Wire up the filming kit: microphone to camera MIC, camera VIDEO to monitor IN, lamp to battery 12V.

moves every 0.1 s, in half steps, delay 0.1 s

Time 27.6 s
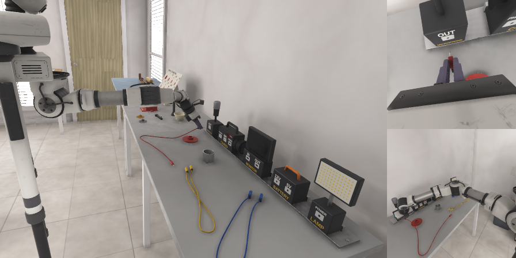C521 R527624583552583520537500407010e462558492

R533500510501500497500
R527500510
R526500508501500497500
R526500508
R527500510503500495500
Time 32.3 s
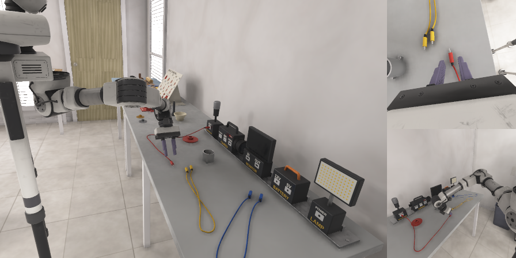C521 R487629491519584449407500464031e457546440

R508534487
R502518493
hold
R499504498
hold
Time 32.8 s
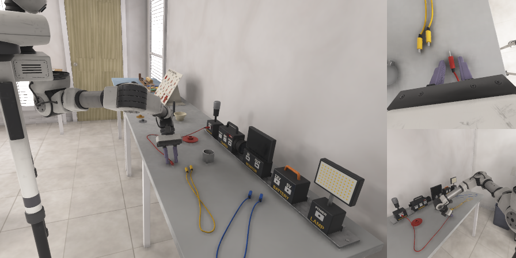C521 R488635489519584449407500464031e458548439

hold
R499504498500500500469
hold
hold
hold
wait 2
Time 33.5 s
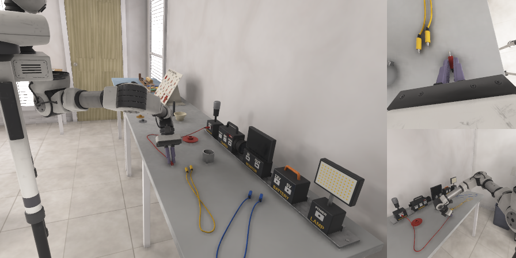C521 R488635489519584449407500464010e458548439

R502492499500498500500
R503472501500494500500
R509442508500484500500
R517414520500472500500
R535410535500458500500
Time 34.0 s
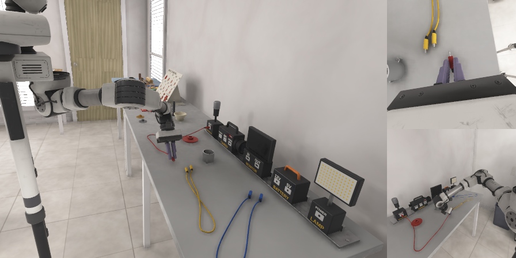C521 R490625490524584452411500455010e455541438

R553428550498448501500
R566456558498442501500
R572478564499438498500
R575492566499436498500
R575498568500436500500
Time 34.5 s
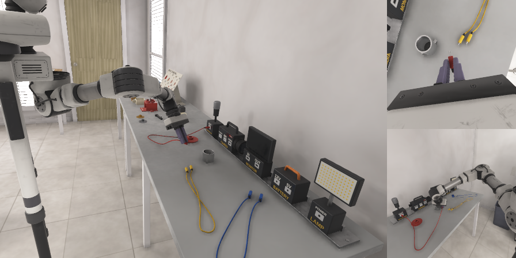C521 R503614503543584467439500421010e455535441

R575502568500438500500
R573502568502438499500
R573502568502438499500
R572502571500438500500
R572506571500438500500
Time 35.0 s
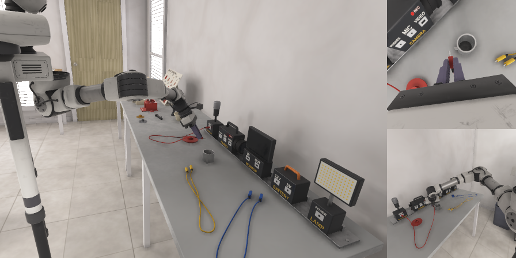C521 R524614522554584497494500400010e458541445

R573516568500438500500
R572532558502444499500
R564552546502458499500
R553554533502472499500
R543538521
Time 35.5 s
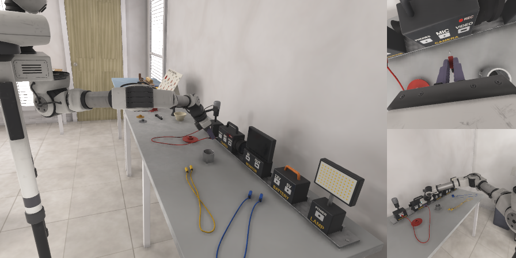C521 R540622536551584520536500407010e462553452

R531518511500494500500
R515506506
hold
R500500500
hold
R502500499
R512498504500504500500
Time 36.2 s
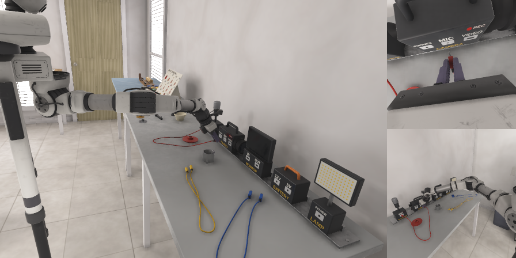C521 R545624538550584521538500408010e463556455

R525498511
R528498514500504500500
R525500511501502497500
R522500509
R523500507501500497500
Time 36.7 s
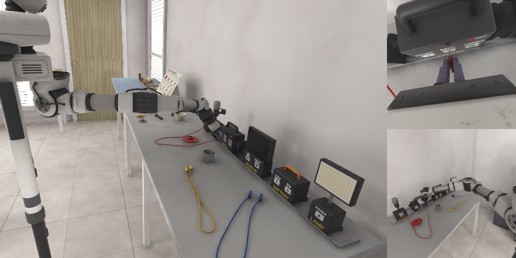C521 R550624540551584520536500407010e464557461

R526500508
R526500508501500496500
R526500508
R517500507
R507500502503500497500
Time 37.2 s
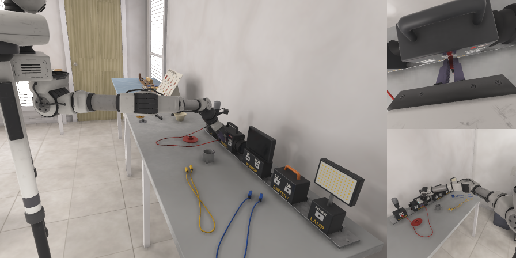C521 R552624541551584519536500407010e464559464

R499500498502500499500
R497500499
hold
R497498499
hold
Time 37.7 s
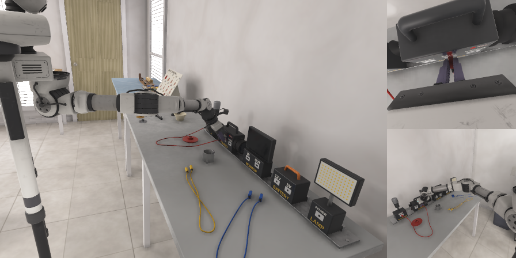C521 R552624541551584520536501407010e464558463

hold
R497500499500500500520
hold
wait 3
R499498498
hold
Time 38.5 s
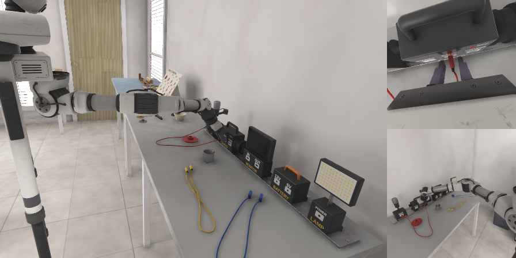C521 R552624540551584520536500407030e464558462

hold
R493492498
R484476495
R464460487
R440452478
R417456467
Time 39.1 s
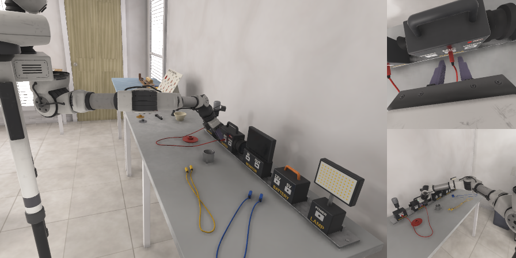C521 R545617538551584520536501407030e463552455

R399468462
R389480457
R384486457
R389486459
R399488462e462462443
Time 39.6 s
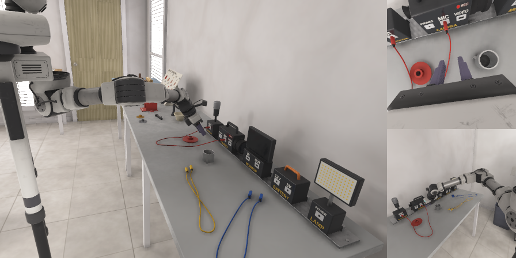C521 R521611529551583520536500407030e456543439

R418490468
R440494478
R465496489
hold
R497500499
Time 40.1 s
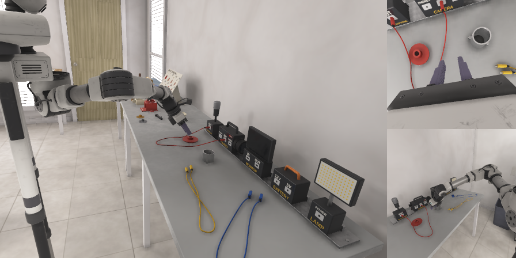C521 R505609523551584520536500407030e449536428

hold
hold
B503498497
B512492487
B525484473
B538475459
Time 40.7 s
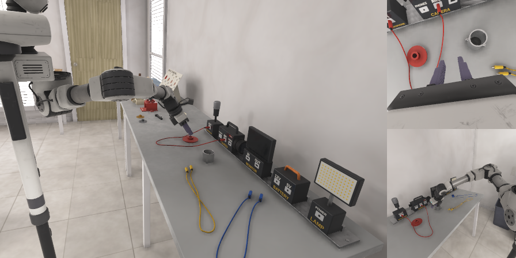C521 R512608517552583518533500405030e454536424

B547469450
B552466446
B551467446
B546470451
B537476460
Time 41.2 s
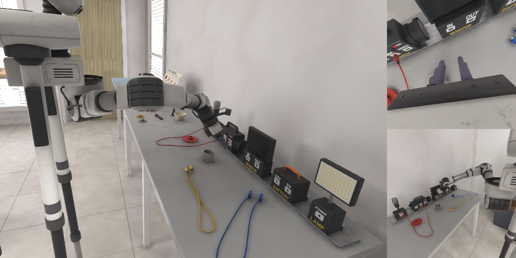C521 R554609481554584509515500401030e479536401

B525484472
B512492486
hold
hold
hold
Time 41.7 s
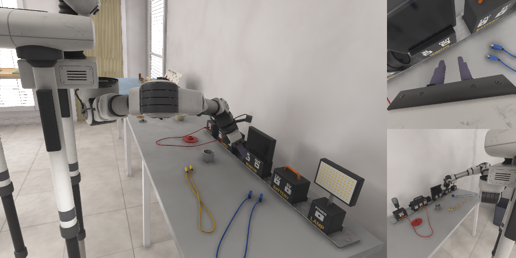C521 R564609470554584506510501401030e485536394

hold
hold
hold
hold
R502504480500496500500
R502508457500488500500
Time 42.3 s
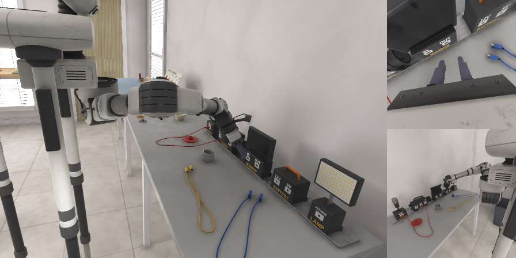C521 R564609470554584506510500401030e485536394

R501510428500474500500
R498510412500460500500
R499510408500450500500
R496508413500444500500
R495504422499440498500
